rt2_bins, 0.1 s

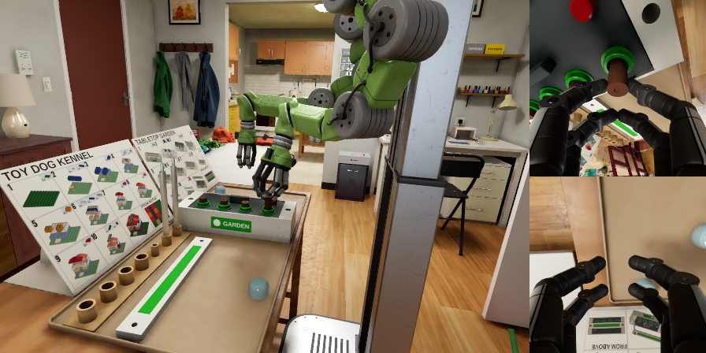R 458 -275 127, 0 0 -100, 0 100 0, 24, tips 18 -20 146, 18 20 147, -18 20 147, -18 -20 146. L 284 88 136, 20 34 -92, -86 51 0, 18, tips 19 16 146, 18 -17 146, -18 -7 143, -18 7 143. Base. Camera 82 923 453, 23 -93 -29, -97 -25 3

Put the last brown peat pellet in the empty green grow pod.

0 128 128 128 128 128 128 206 128 128 128 128 128 128 128 128 128 128 128 128 128 128 124 128 128 128 249 128 128 128 128 128 128 128 128 128 128 128 128 128 128 128
